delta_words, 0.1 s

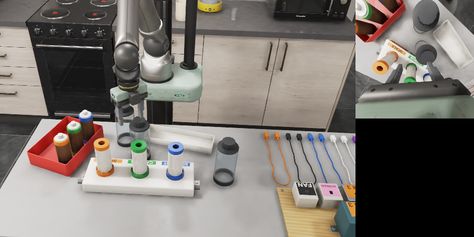R -140 705 961, 0 100 0, 80 0 60, 66. Base. Camera 911, 1 59 81, 100 -2 0

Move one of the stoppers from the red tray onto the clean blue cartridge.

R left 43 away 27 tipaway 0
